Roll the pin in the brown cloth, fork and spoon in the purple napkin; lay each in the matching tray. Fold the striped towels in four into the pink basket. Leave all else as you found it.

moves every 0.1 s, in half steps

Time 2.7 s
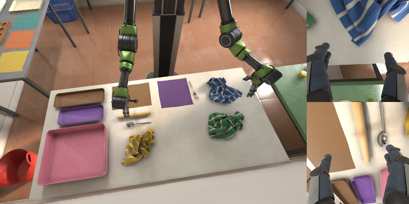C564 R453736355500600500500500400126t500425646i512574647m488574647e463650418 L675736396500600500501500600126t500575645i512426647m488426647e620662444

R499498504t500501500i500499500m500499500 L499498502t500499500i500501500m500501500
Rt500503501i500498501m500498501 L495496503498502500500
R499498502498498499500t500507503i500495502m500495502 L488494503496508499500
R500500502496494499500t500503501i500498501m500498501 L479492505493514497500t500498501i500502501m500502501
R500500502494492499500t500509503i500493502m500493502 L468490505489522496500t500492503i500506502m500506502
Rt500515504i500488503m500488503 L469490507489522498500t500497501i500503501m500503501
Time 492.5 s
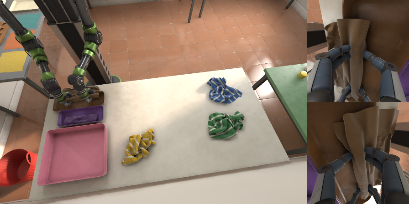C564 R331757382496594533487467594029t500478644i512523646m488525646e287681452 L370757389496595532514532406028t500521644i512475646m488475645e390682470

Rt500507498i500494499m500493499 Lt500497499i500507499
Ri500493498m500492498 Lt500496499m500504500
Rt500508497i500492498m500491498 Lt500495499i500508499m500505500
Rt500509498i500492498m500490498 Lt500494499i500508498m500506499
Rt500510497i500491497 Lt500493499i500509498m500507499
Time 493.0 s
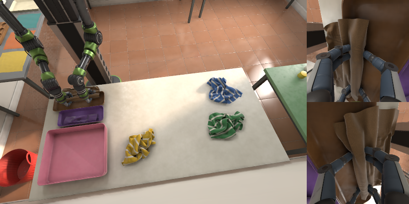C564 R331757382496595532487467594028t500479644i512523646m488525647e287681452 L370757389496595532514532406028t500520643i512476646m488475645e390682470

Rt500511497i500490497m500489497
Rt500512496m500488497 Lt500492498i500510497m500508499
Rt500512496i500489497m500488496 Lt500491497i500511497
Rt500513496m500487496 Lt500490497i500512497m500509499
R500498502t500514495i500488497m500486496 L499506508t500493498i500510498m500507499
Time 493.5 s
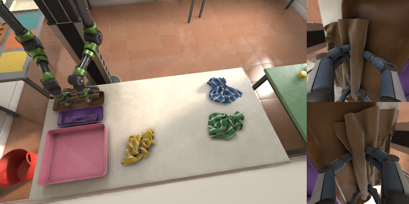C564 R331757382496595532487467594027t500479644i512523646m488524647e287681452 L370757389496595531514532406027t500520643i512476646m488475645e390682470

R500492502t500515495i500487497 L499500508t500498500i500506499m500503500
R500480502i500487496m500485495 L499488508t500499501i500505499m500502500
R500466502t500516494i500486495m500484495 L499472508
R500454500t500517493i500485495 L500456504m500502500
R500446500t500518493m500484495 L500446500t500496499i500505499m500503500
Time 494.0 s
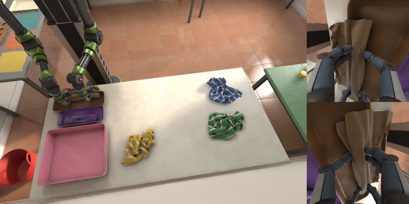C564 R331751382496595532487467594025t500480644i512522646m488523646e286681453 L370752390496595532514532406023t500519644i512480646m488478646e391682472

R500440496t500519493i500484495m500483495 L500442498t500496499i500504499m500504500
R501440494 L501440494t500501501i500501501m500502501
R501452494t500510497i500490497 L501452494t500497500i500502500m500502500
Rt500484507i500510504m500510504 Lt500503502i500499501m500500501
Rt500483507 Lm500501501
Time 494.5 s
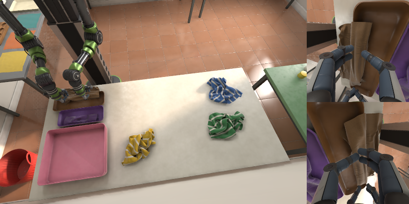C564 R331742381496595532487467594004t500491642i512511644m488511644e286681453 L370743389496595532514532406019t500518645i512482646m488480646e391682471

Rt500485506 Lt500503501
Lm500501500
hold
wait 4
R500500502496500498500t500498500i500502500m500502500 L500498502496500500500t500502500i500498500m500498500
R500500502490500499500t500495500i500505500m500505500 L500498502490500499500t500504500i500495500m500496500
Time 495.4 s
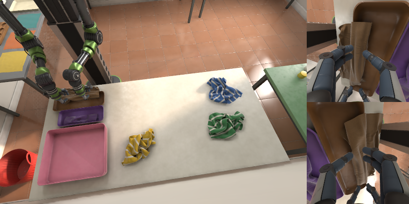C564 R331742381496595531487468594023t500480645i512519646m488519646e286681453 L370743389496595531514531406023t500521646i512481646m488481647e391682472

R498502504484500497500t500495500 L500500504484500497500t500505500i500495500m500495500
R499504506478500498500t500496500m500504500 L498502504478500496500
R499506506476500496500t500495500i500505500m500505500 L498504504476500496500t500505500i500495500m500494500
R500508504474500496500 L498506504474500496500m500496500
R500510502476500496500t500494500i500506500m500506500 L500508502476500498500t500506500i500493500m500494500
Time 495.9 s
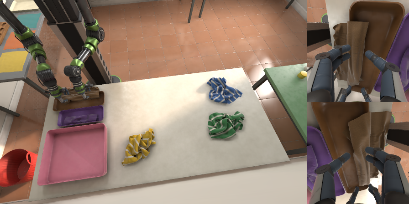C564 R331743381498599516486484598037t500472645i512526646m488526646e282682460 L370743389498599515514515402037t500527646i512474646m488474647e393682479

R498514502478500496500t500496500m500504500 L500510500478500498500t500503500i500496500m500497500
R500514502480500498500t500494500i500506500m500506500 L500512500480500498500t500506500i500494500m500494500
R500514504482500498500t500496500m500504500 L500512500482500498500t500504500i500497500m500496500
R500514502486500497500t500495500i500505500m500505500 L500514500486500497500t500506500i500495500m500494500
R498516502490500499500i500504500m500504500 L500514500490500499500t500503500m500496500
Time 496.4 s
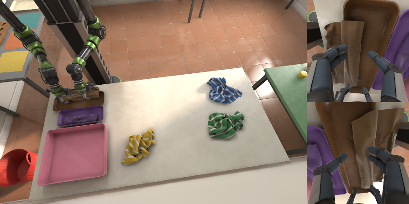C564 R331746381500600503486497599050t500466645i512533646m488533646e278681465 L370746388500600502514502401050t500534646i512467646m488467647e395681485

R500518500492500499500t500496500i500504500m500504500 L500516500494500499500t500504500i500495500m500496500
R500520500t500496500i500504500m500504500 L500518500t500503500i500496500m500496500
R500524500i500504500m500504500 L500522498t500504500i500496500m500496500
R500526498t500497500 L500526498498500500500t500504500i500497500
R500524496 L500526498m500498500
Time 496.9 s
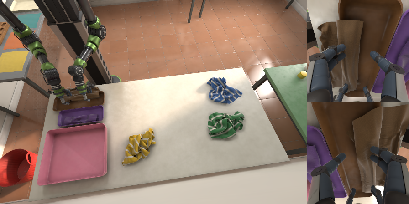C564 R331750380500600500486500599059t500461645i512538646m488538646e278681466 L370750387500600500514500401059t500539646i512463646m488462647e395681485

R500522496 L502522498i500498500
R501514494m500501500 L501514494m500499500
R501508492 L501506490
R503502488 L501502484
R501500486 L502500480
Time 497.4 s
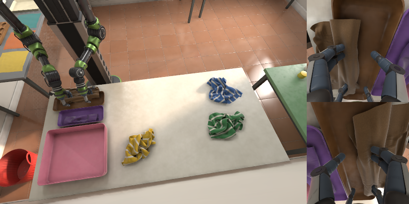C564 R332753378500600500486500599061t500460645i512538646m488539646e279681464 L371753385500600500514500401062t500540646i512461646m488461647e394681484

R503500484 L504500476
R502498482 L504498476
R503498484 L504498478
R501498488 L503498484
L501500492
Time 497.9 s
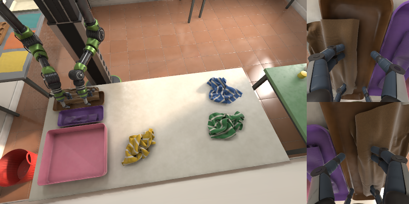C564 R332753374500600500486500599061t500460645i512538646m488539646e281682462 L372753380500600500514500401062t500540646i512461646m488461647e393682479

hold
L500498500
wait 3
R500496502 L500496502
R500494504 L499494506
R501492506 L499492510
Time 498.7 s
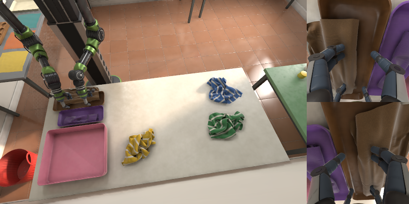C564 R332753374500600500486500599061t500460645i512538646m488539646e281682461 L372753380500600500514500401062t500540646i512461646m488461647e393682479

R499492510 L497492516
R497494516 L498494520
R496496522 L496498524
R496498524 L496498524
R496500522 L496500522
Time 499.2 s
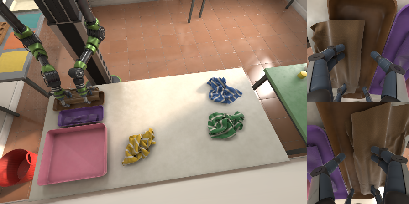C564 R332752377500600500486500599061t500460645i512538646m488539646e279682464 L371752384500600500514500401062t500540646i512461646m488461647e394681482

R497504516 L497506516
R499510508m500499500 L499512508t500499500i500501500m500501500
R500516502 L500518504
R500522500 L500522500
R500524500t500504500i500497500m500497500 L500524500t500495499i500504500m500504500
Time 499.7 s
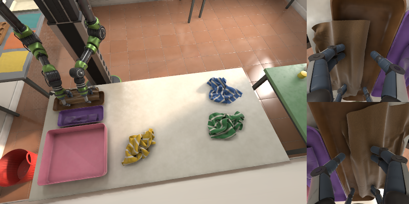C564 R331755379500600500486500599061t500460645i512538646m488539646e279681464 L371755385500600500514500401061t500540646i512461646m488461647e394681483

R500524500t500503500m500497500 L500522498t500497500i500503500m500503500
R500520500t500504500 L500518500t500496500i500503500m500503500
R500514500t500509498i500493499m500493499 L500514500t500491499i500507499m500507499
R500508500t500501500i500499500m500499500 L500510502t500485497i500511498m500511498
R500506502t500507499i500495500m500495500 L500508502t500482496i500514498m500514498
